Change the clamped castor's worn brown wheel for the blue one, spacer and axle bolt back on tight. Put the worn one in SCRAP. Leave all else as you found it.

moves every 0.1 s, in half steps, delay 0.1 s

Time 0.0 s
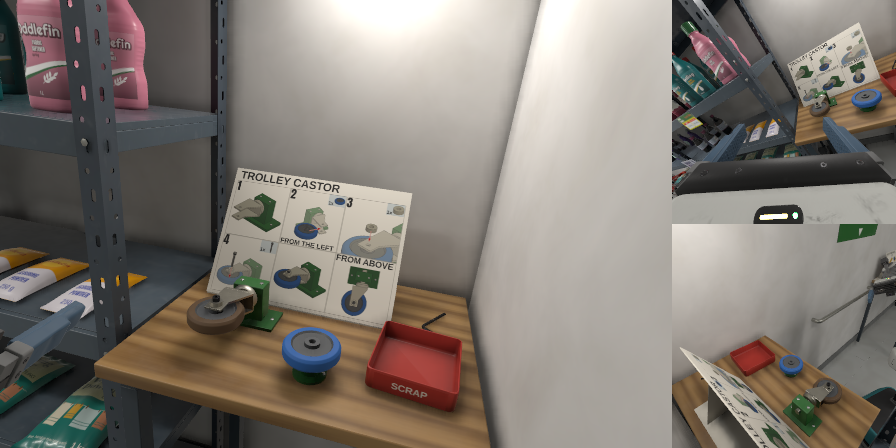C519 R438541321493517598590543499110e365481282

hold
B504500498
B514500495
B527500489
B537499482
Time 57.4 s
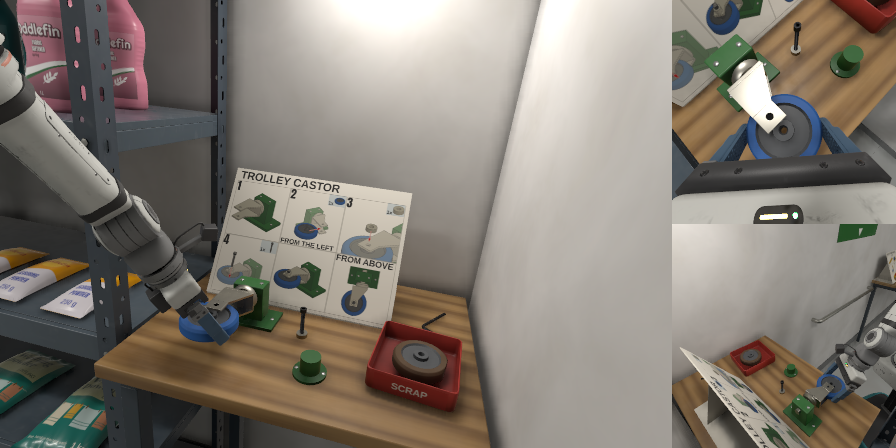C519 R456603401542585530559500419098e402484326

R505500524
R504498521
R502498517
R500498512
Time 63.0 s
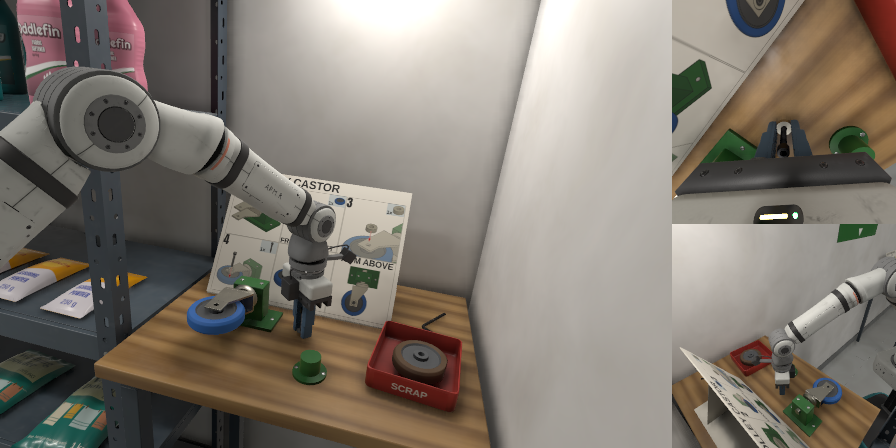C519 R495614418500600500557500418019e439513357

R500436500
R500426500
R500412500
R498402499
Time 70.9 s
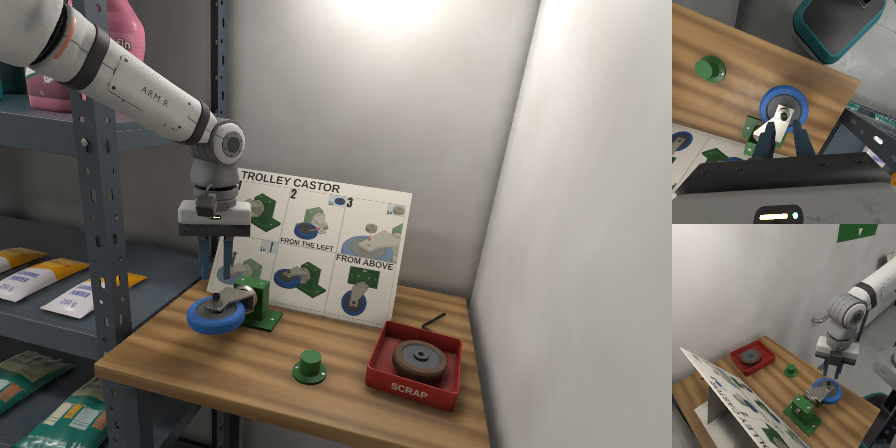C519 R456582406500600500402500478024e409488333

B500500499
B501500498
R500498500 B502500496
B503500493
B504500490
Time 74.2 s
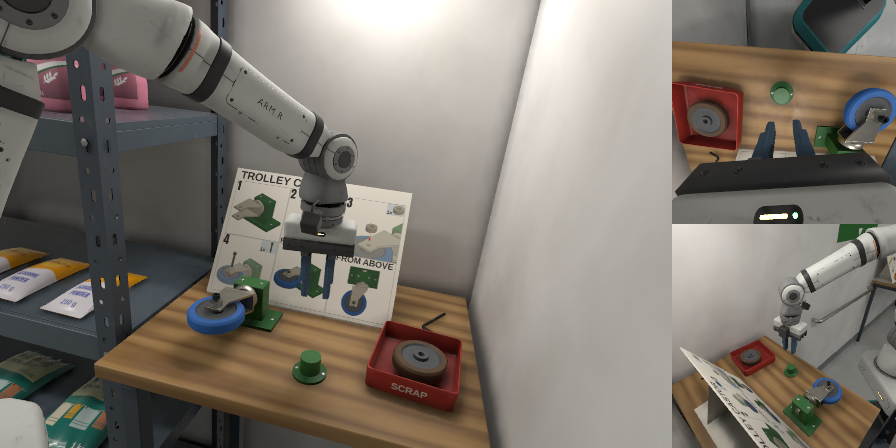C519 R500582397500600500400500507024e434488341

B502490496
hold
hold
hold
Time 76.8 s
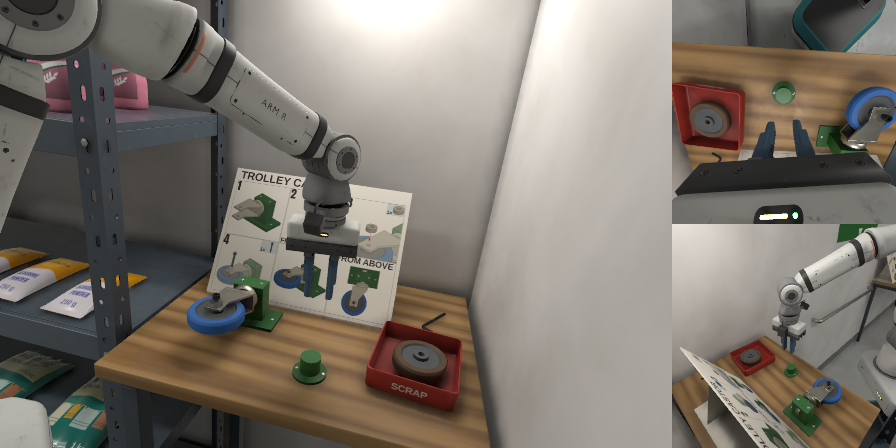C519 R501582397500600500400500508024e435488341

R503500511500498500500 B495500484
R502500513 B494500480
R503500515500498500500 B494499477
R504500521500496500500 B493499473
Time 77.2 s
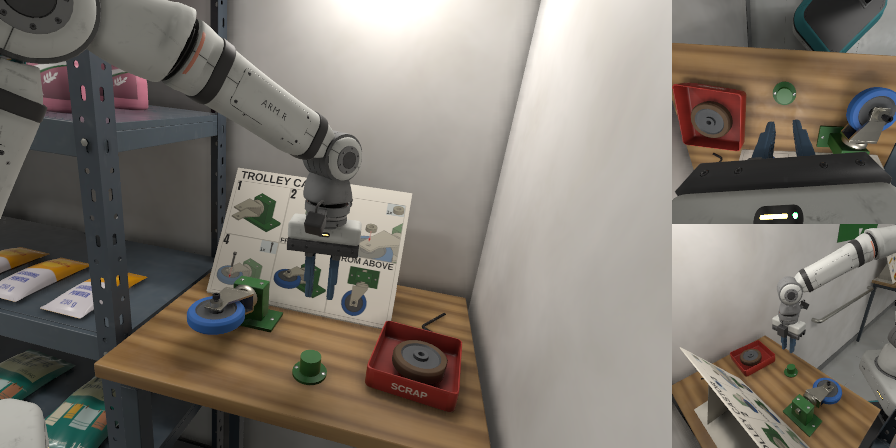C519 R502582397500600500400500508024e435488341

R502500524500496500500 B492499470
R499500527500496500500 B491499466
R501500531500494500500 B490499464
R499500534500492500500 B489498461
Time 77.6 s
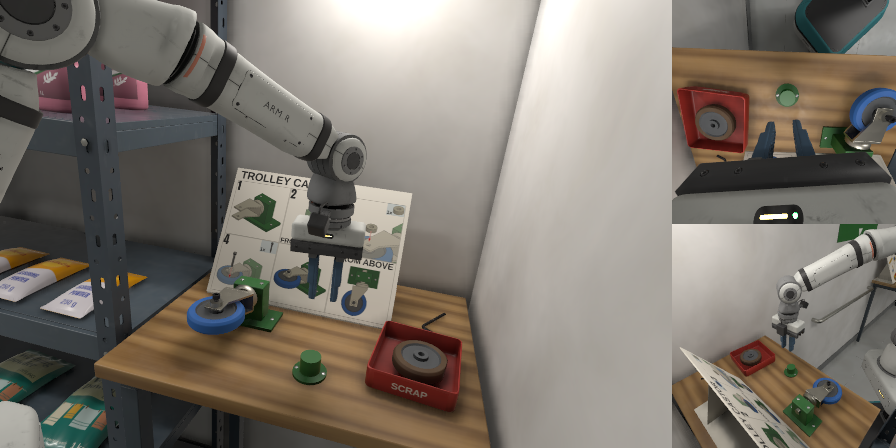C519 R503582395500600499401500510024e435490340

R497498535500494500500 B490498459
R496500536500494500500 B490498456
R499502538500492500500 B489498455
R494500540502492501500 B488497454
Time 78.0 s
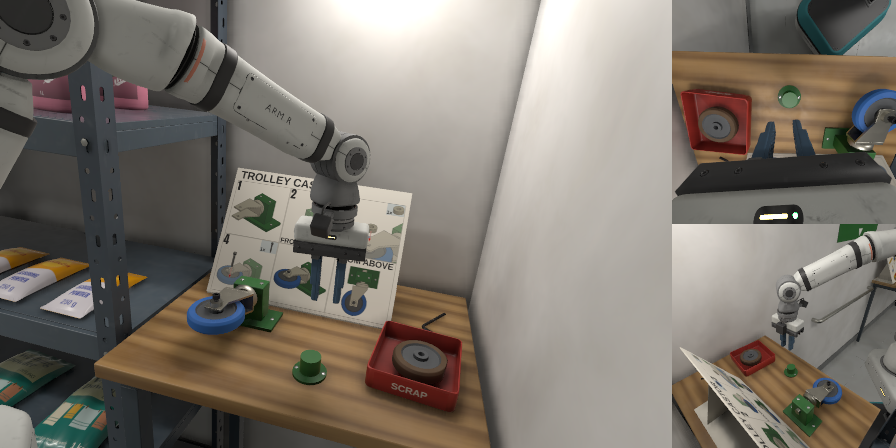C519 R505582394500600499401500511024e435492340

R493498542502492501500 B488497453
R493500542500492500500 B489496452
R494500543501492498500 B489496453
R490500542500492500500 B489496455
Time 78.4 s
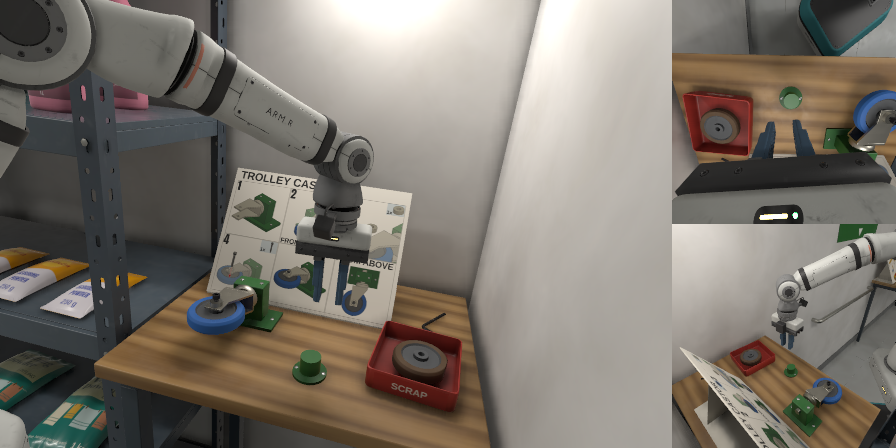C519 R506582393500600499401500512024e435494339

R487500543500490500500 B490495456
R488500542500490500500 B490495458
R488500542500492500500 B491495461
R485498540500492500500 B492494463
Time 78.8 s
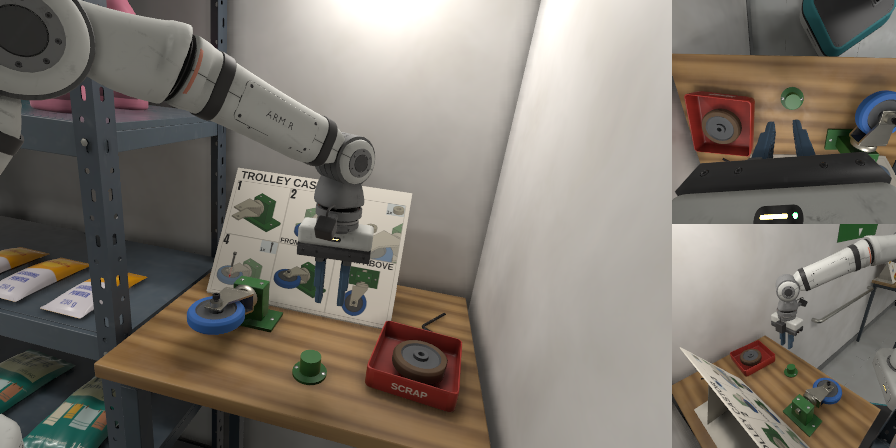C519 R506582393500600499401500511024e434495339

R488502537502492501500 B492493468
R485500535502492501500 B493493470
R484498528500494500500 B494493473
R489500524500494500500 B495492477
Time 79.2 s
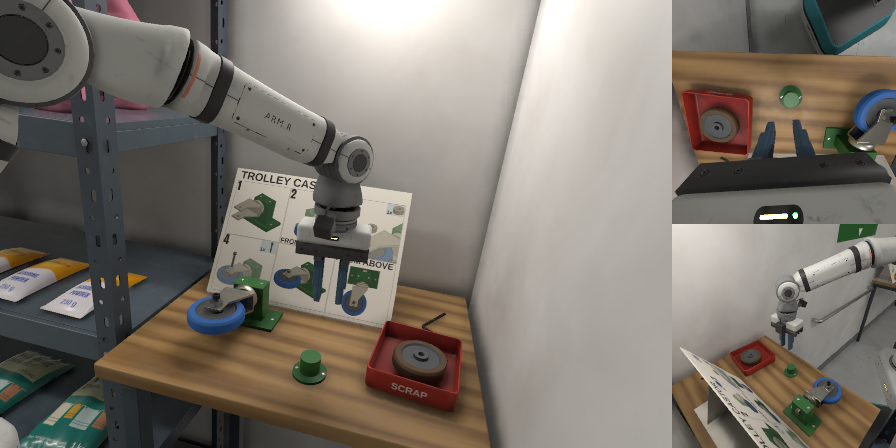C519 R505582394500600500401500511024e434497339

R487502523 B496492481
R486500520501496498500
R484500516500496500500
R480498514500496500500 B499491492
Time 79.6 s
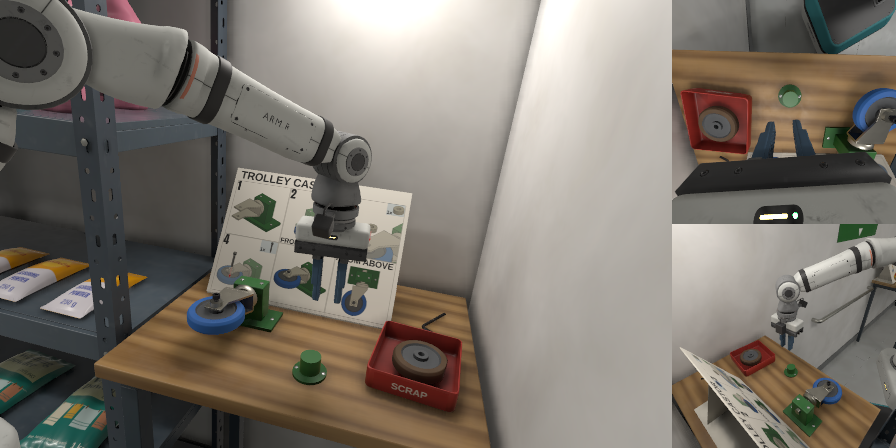C519 R505582395500600500401500511024e433497339

R480498512500496500500 B500491493
R482500508500496500500 B502490493
R480502507 B503490494
R478500506500498500500 B505490496
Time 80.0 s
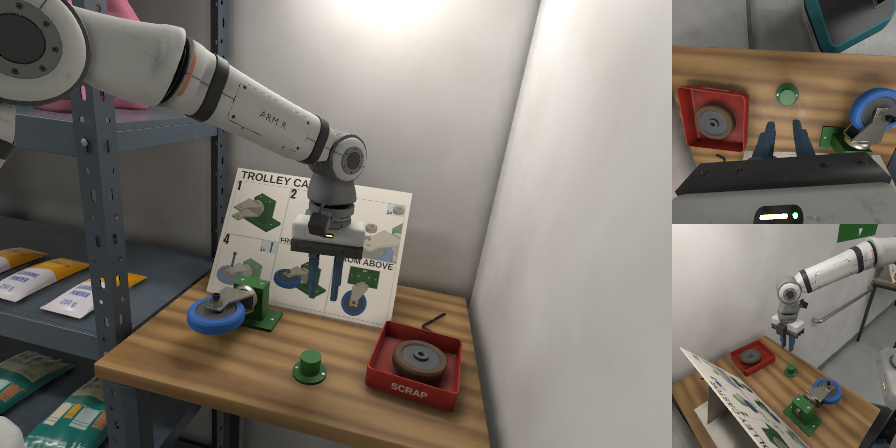C519 R503582395500600499400500509024e433496340

R472498509500496500500 B506490497
R470498508 B507489498
R467500509500496500500 B508489497
R467500506 B509489497
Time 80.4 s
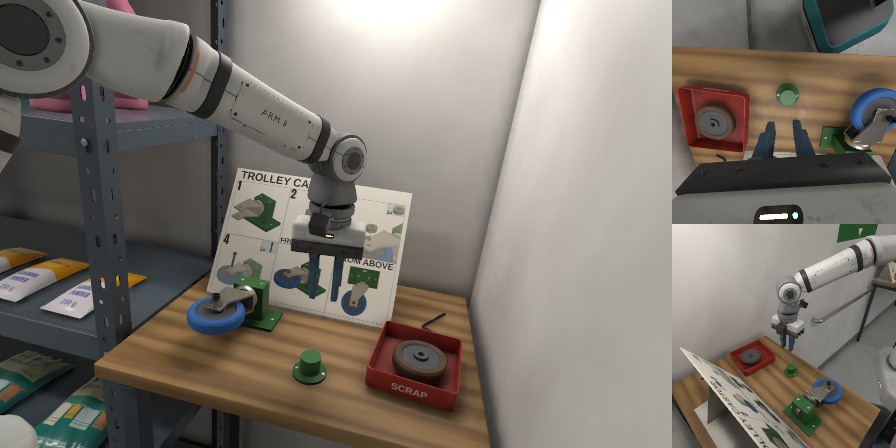C519 R503582395500600499400500510024e434495339

R465502505500496500500 B510489498
R462500506500496500500 B511489497
R459498507500496500500 B512488497
R458500506 B513488497
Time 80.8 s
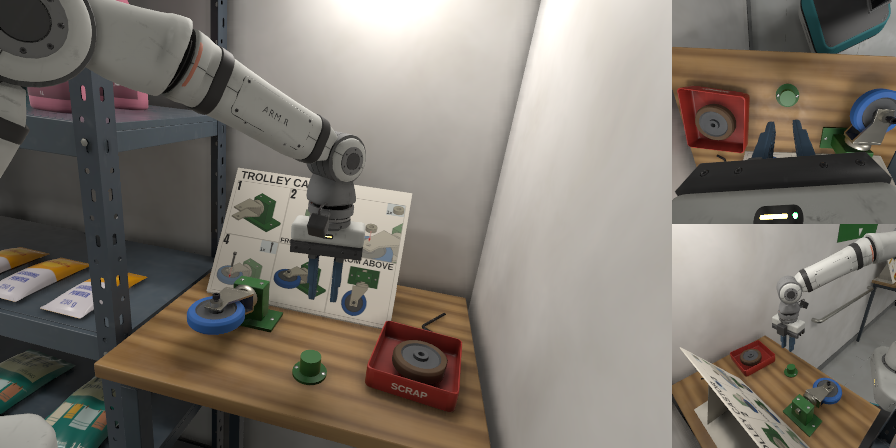C519 R503582395501600500400501509024e435492338

R457500508502496501500 B513488498
R456500509502494501500 B514488500
R450500511499494502500 B515488499
R450500511499496502500 B515488500
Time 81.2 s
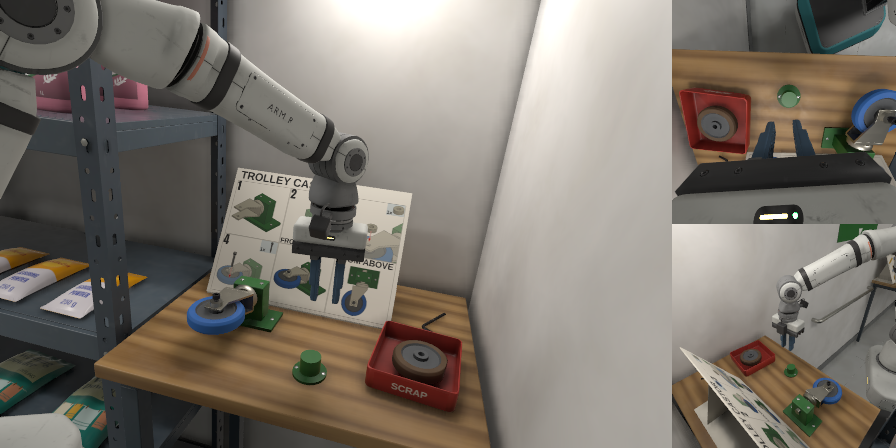C519 R504582394500600500401500510024e437490337

R450502511500496500500 B514488500
R448500510500496500500 B514487501
R450500511500494500500 B515487501
R453500510500494500500 B515487501
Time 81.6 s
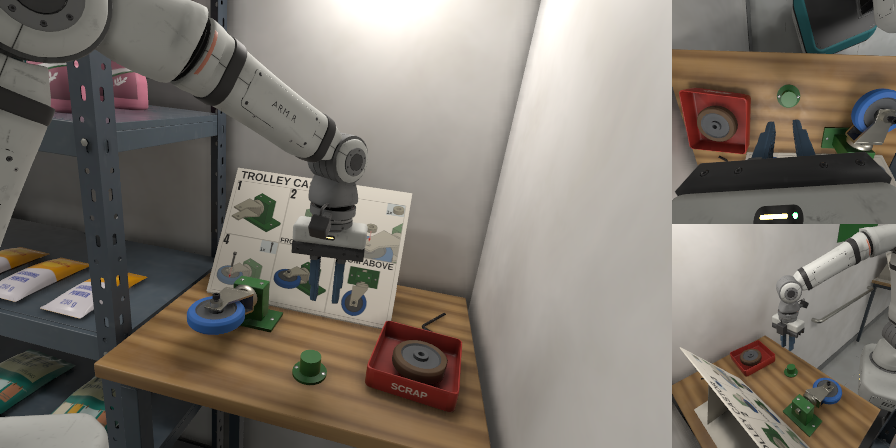C519 R504582394500600500401500511024e440488335

R451500509 B514487502
R450498511500496500500 B514487502
R453500510500494500500 B513487502
R457500508 B513487503
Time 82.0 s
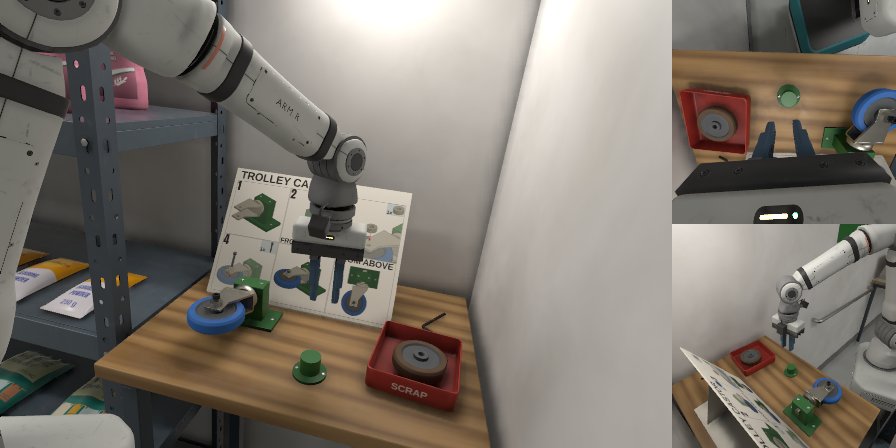C519 R504582395501600500401501511024e443486334

R457500508499496502500 B512487502
R459500507501496503500 B511487503
R461500508502496501500 B511487502
R462498506 B510487501
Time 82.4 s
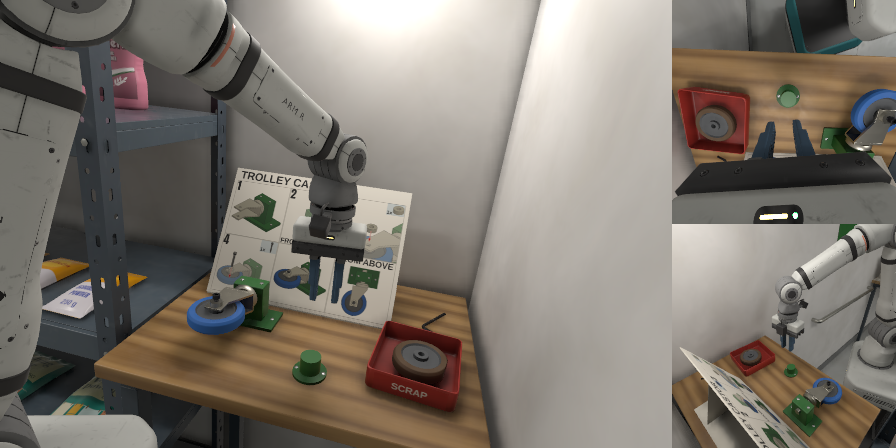C519 R504582395500600499400500510024e446485332

R468500505500498500500 B508487502
R467500506500496500500 B507487501
R470500504 B507486500
R478500502 B506486500
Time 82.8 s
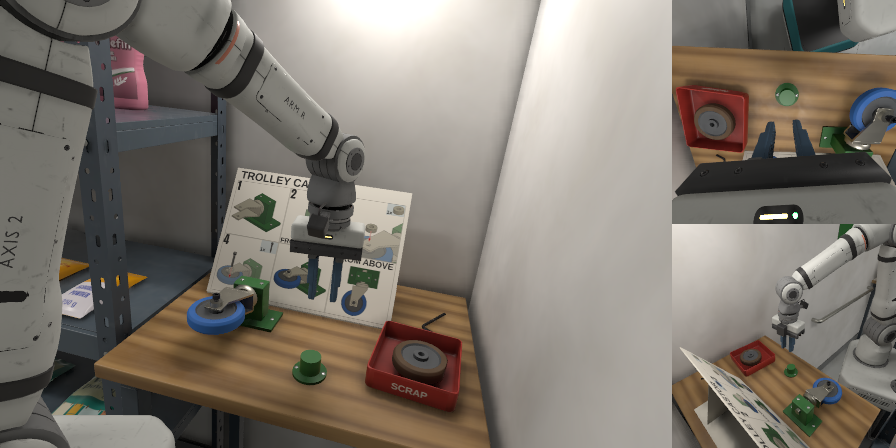C519 R503582396500600500400500509024e448484330

R483500502499498502500 B504486501
R482498504 B502486500
R486500501 B501486499
R491500500 B500486498
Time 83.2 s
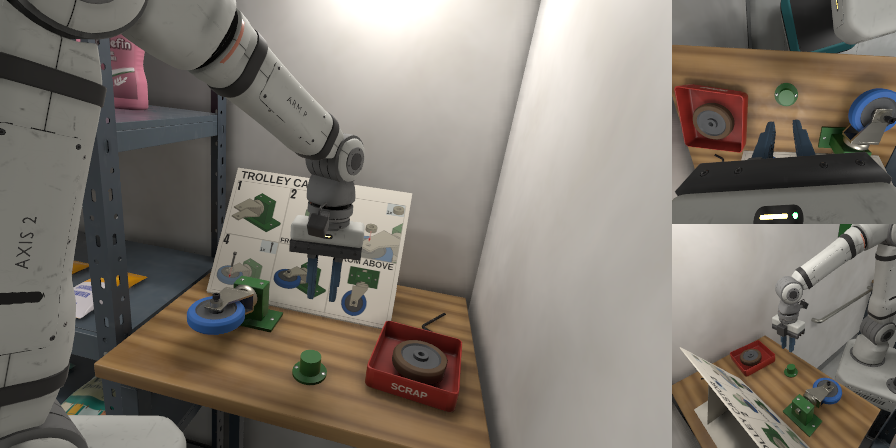C519 R502582396500600500400500508024e450483330

hold
B498486498
hold
hold
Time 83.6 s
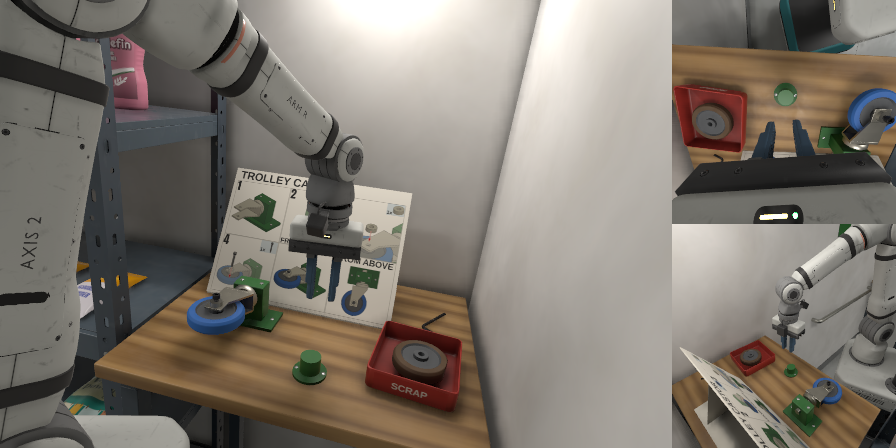C519 R502582396500600500400500508024e450483329

hold
hold
hold
B500500500
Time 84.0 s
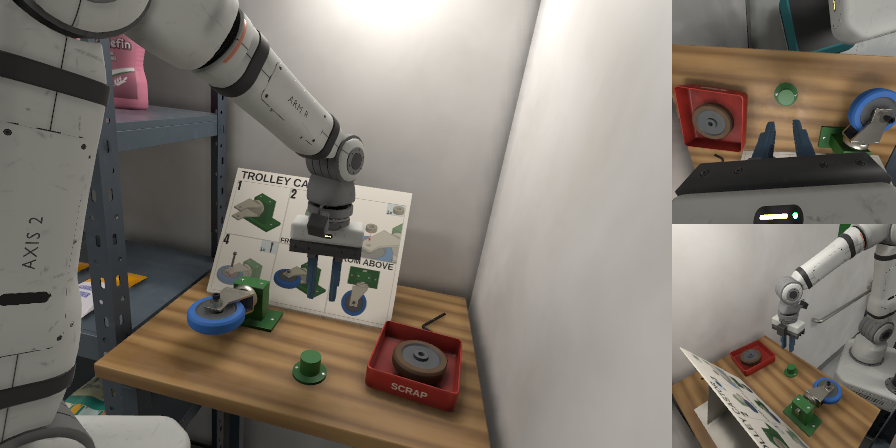C519 R503582396500600500400500508024e450483329

R502498501
R512496507500504500500
R520490518501508498500
R547486538500516500500
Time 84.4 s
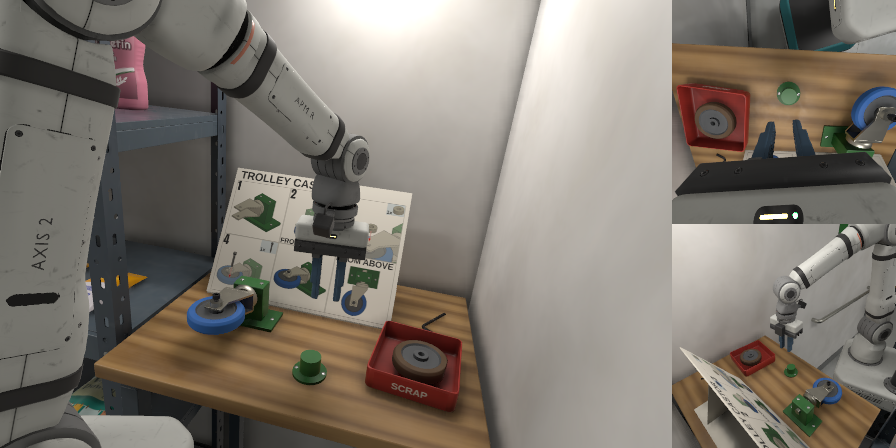C519 R504582397500600500400500510024e451483330

R576488557500524500500
R589492566500530500500
R589494566500532500500
R589498566500530500500
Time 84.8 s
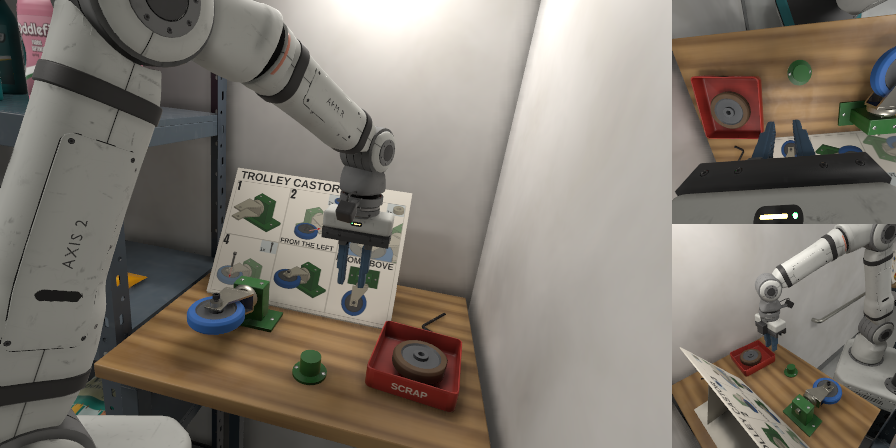C519 R517579407500600500403500525024e460487340

R589500566501530498500
R589500566501530498500
R587500565501530498500
R586512567500530500500
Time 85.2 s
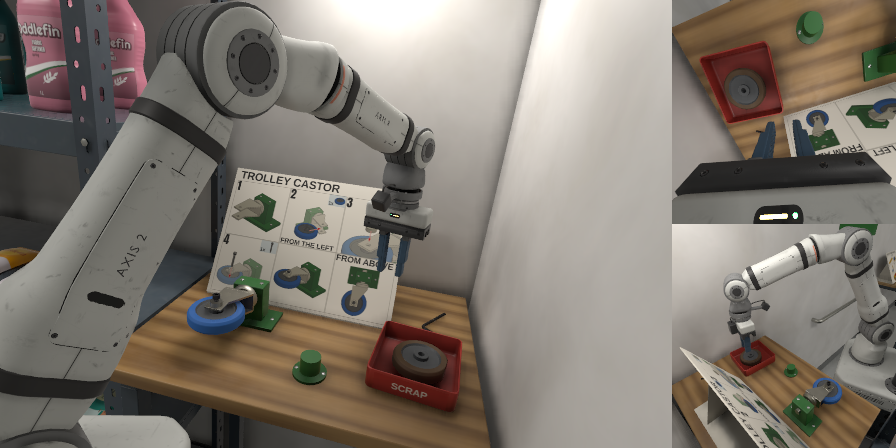C519 R538579423500600499413500549024e478501357

R586526564503530499500
R580546559503526499500
R569564553501522498500
R555582545501520498500
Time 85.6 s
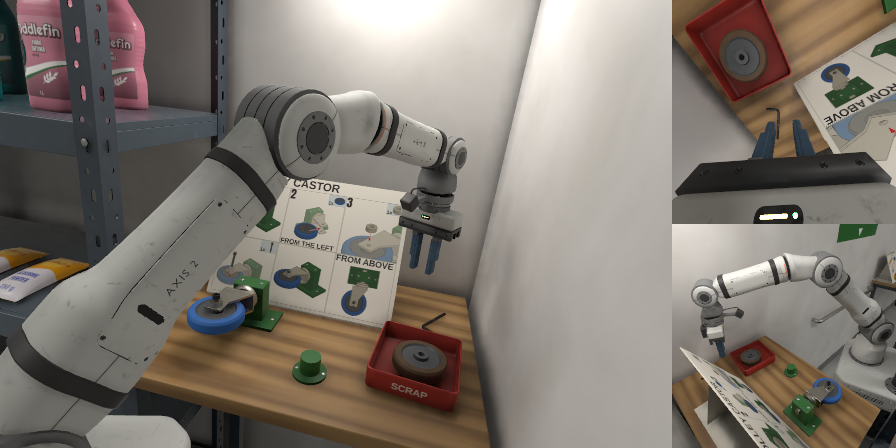C519 R554584434499600500423500564024e489515367

R541588532500516500500
R524570518
R509544508501502498500
R502518501
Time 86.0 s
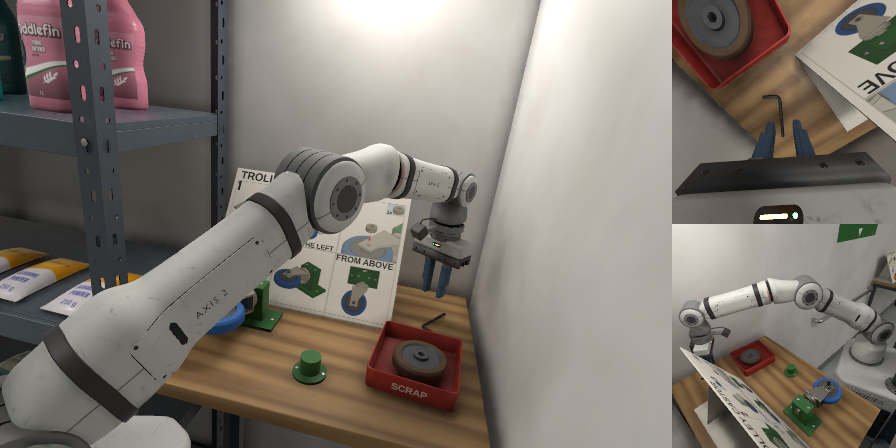C519 R563601441499600499431500572024e498532375

hold
R500500500
hold
R498504499
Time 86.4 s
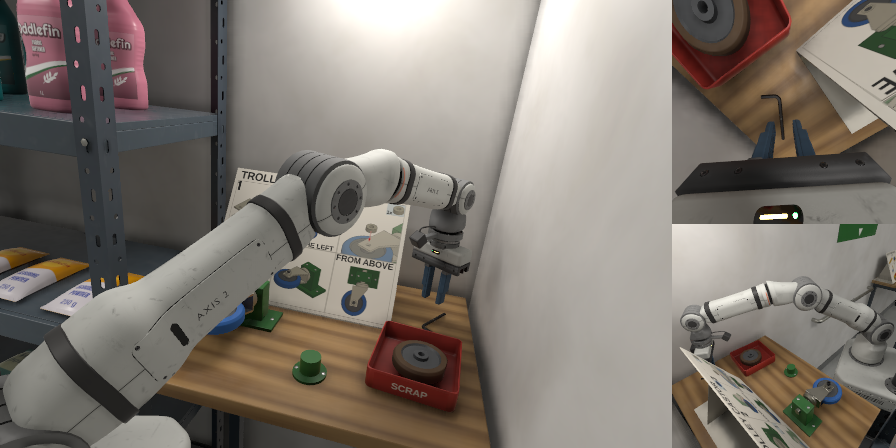C519 R563604441500600500431500572024e498532375

R501528494
R501552489500502500500
R501560489
R501550494
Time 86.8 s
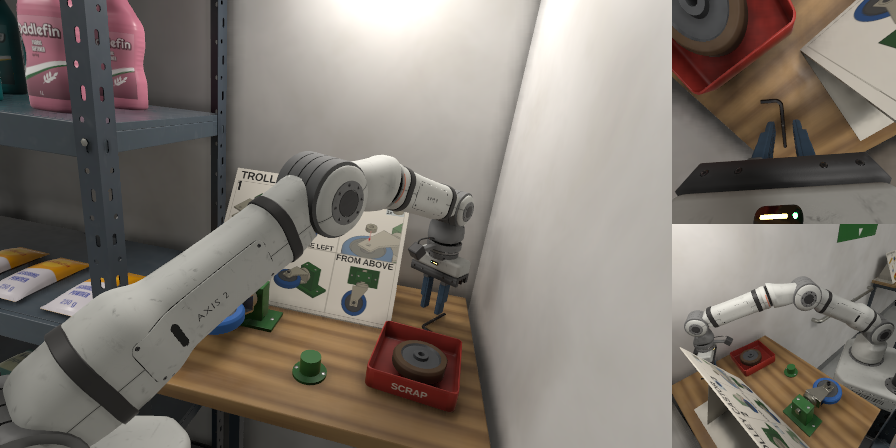C519 R563611440500600500431500573024e498532375

R499536497
R500522500
R500510500
R500504500
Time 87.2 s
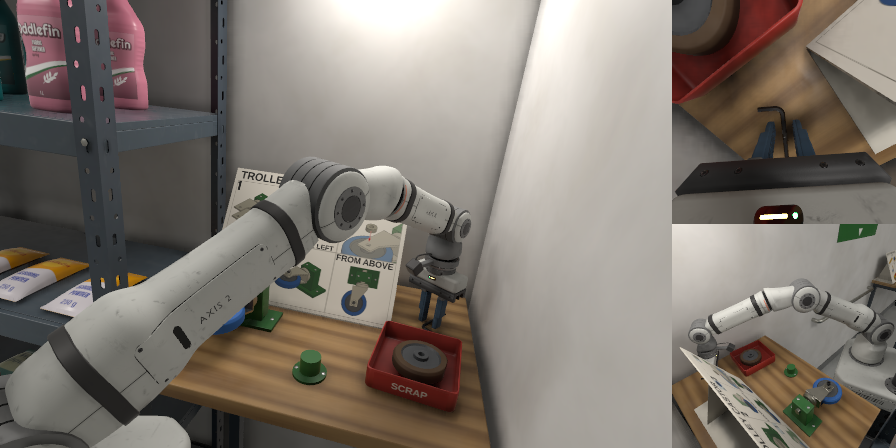C519 R563618440500600500431500573024e499534375

hold
hold
R500504500
R500506500
hold
hold
R500504500
R500502500500500500476
R500500500
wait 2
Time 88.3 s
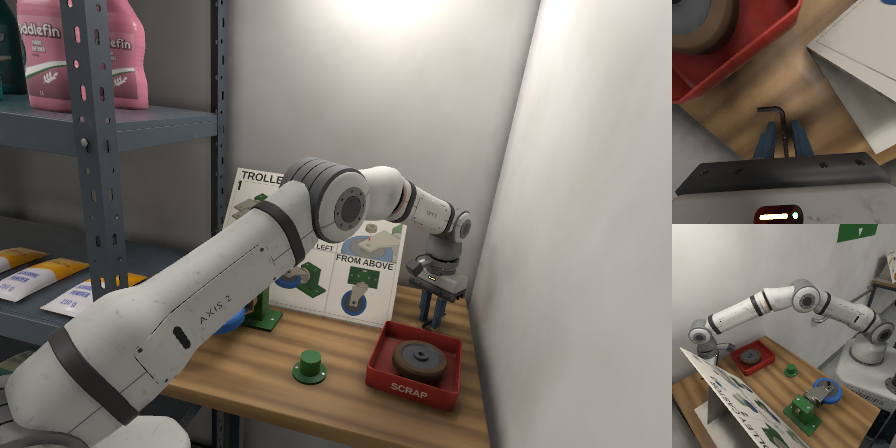C519 R563618440500600500431500573017e499534375

hold
hold
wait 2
R498486499
R498468499502500501500
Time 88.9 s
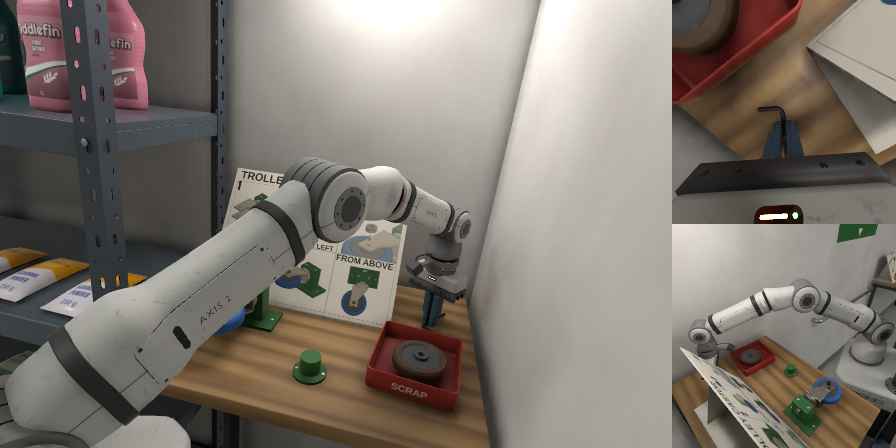C519 R563618440500600500431500573006e499534375

R490434497504500505500
R479406493508500509500
R457398487518500517500
R435408482524500523500
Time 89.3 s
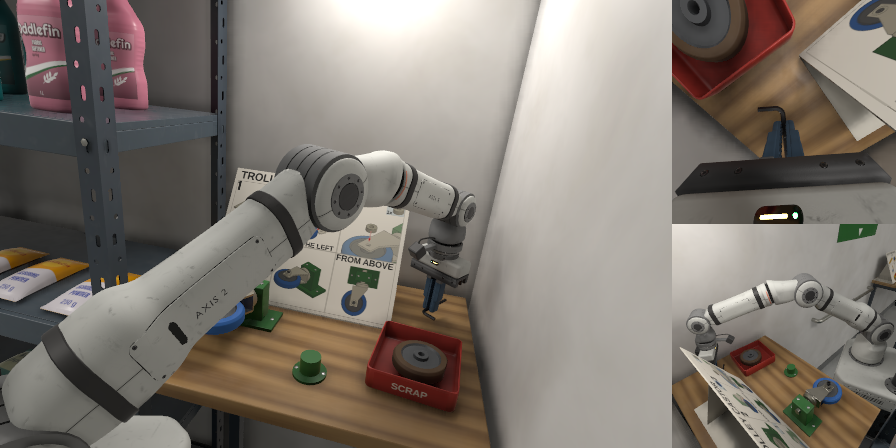C519 R561605439497600503431495573006e497528372

R416422478528500527500
R406434475531500531500
R398444473532500532500
R393452470534500533500
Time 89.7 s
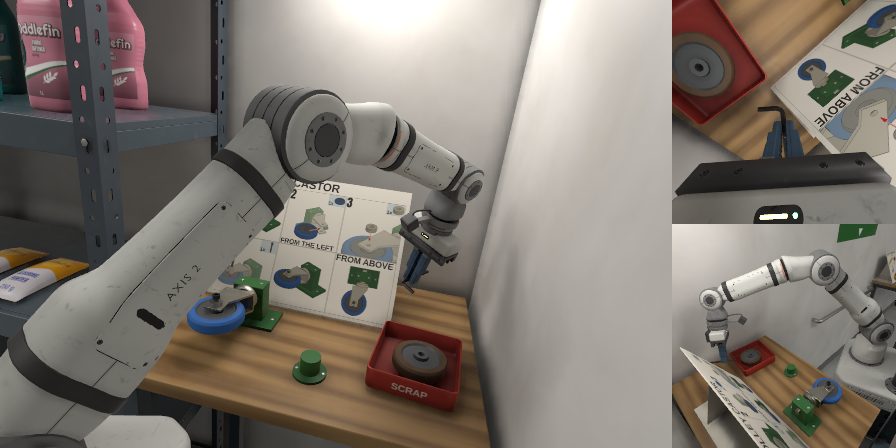C519 R545588435479595523435469569006e490510360

R389460469533500535500
R389468469533500535500
R389478469535500536500
R385484468536500534500
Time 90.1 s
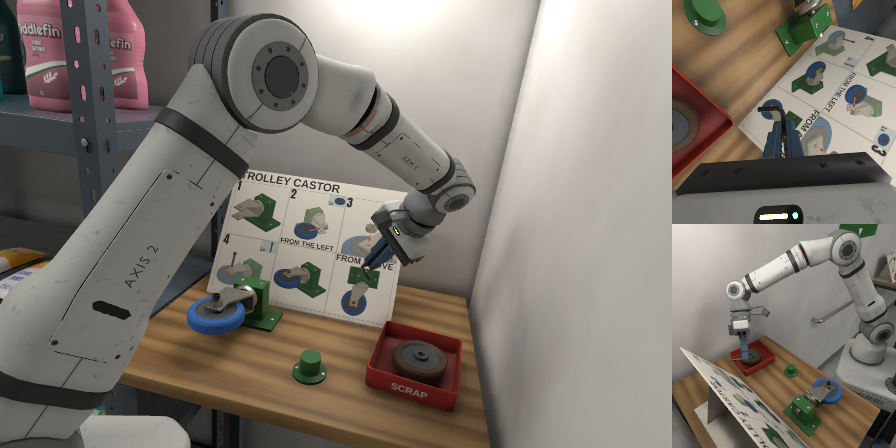C519 R523579429459579545446439558006e479497347

R384492469536498534500
R386498470534498533500
R389500469533500535500
R388500467534500533500
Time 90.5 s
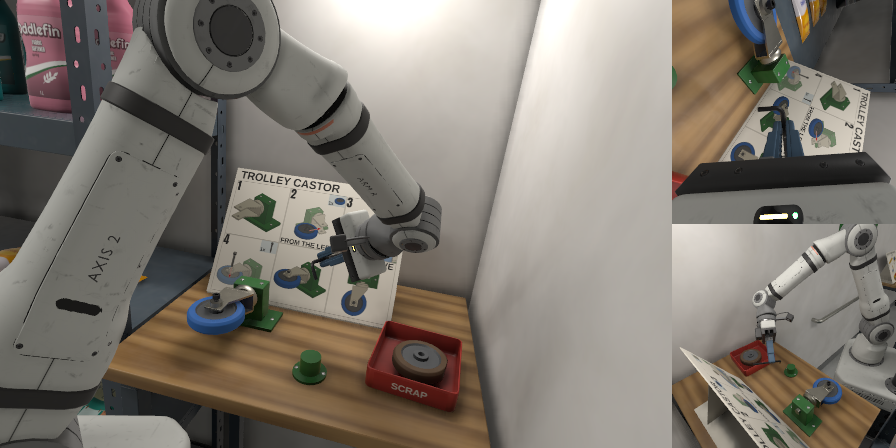C519 R499577422442553562463415539006e472491339

R387500469534498533500
R387500469534498533500
R389500469534498533500
R398502470531500531500
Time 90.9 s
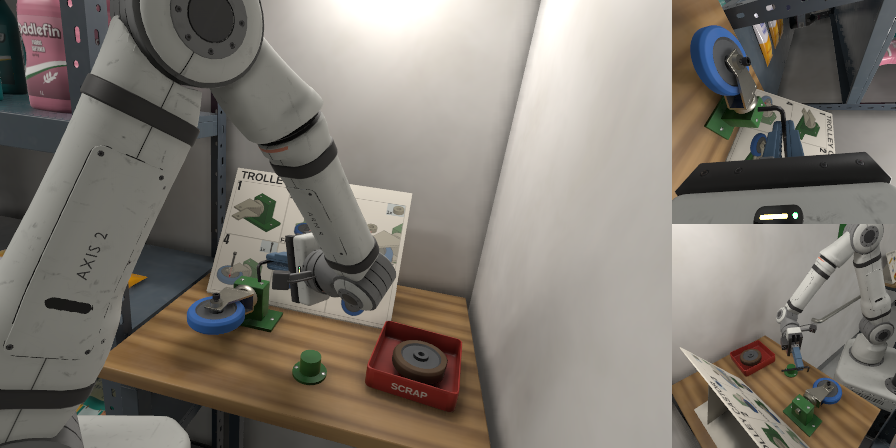C519 R475577416433522571485402516006e469490338

R433512481520500521500
R470520492
R492516498503498502500
hold
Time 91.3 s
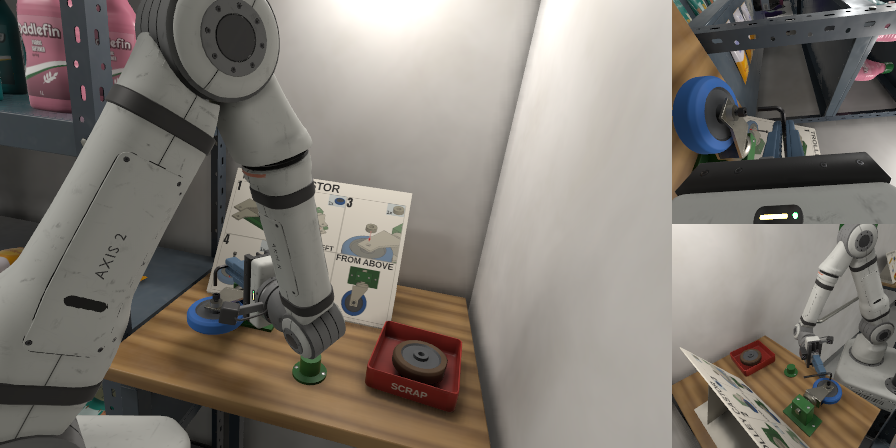C519 R461579412432500573500400500006e472492344

hold
hold
R504506500
R506512501
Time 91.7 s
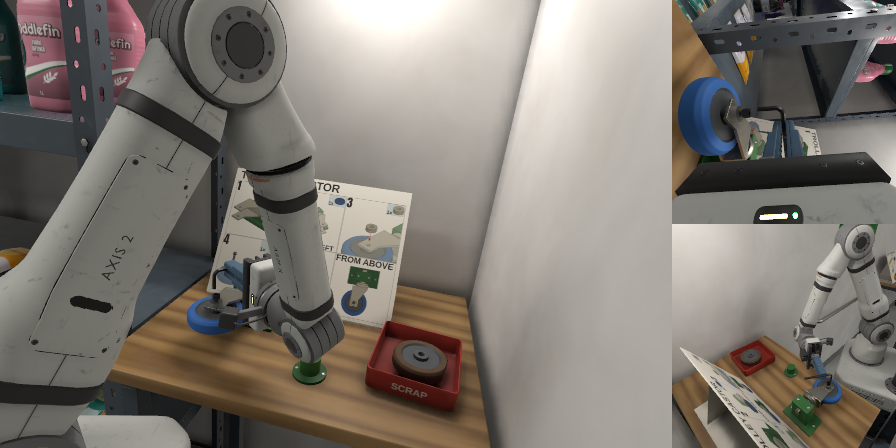C519 R461580412432500573500400500006e473493345

R506512501
R502508501
hold
hold
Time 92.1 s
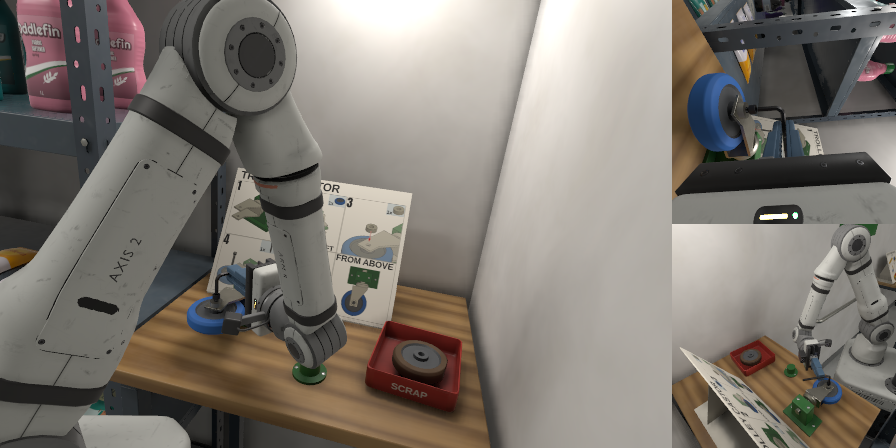C519 R461582412432500573500400500006e475495346

hold
R500502500
R500504500
R500506500
R500506500
hold
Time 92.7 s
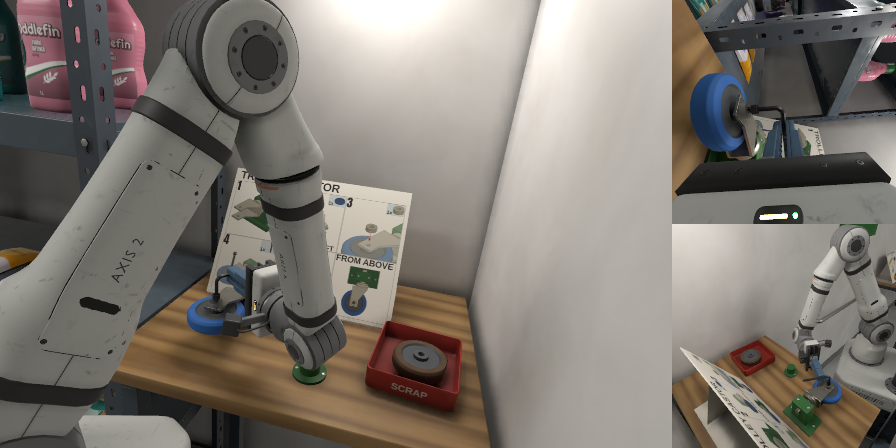C519 R461583412432500573500400499006e476495347

R498506499498500499500
R500502500
hold
hold
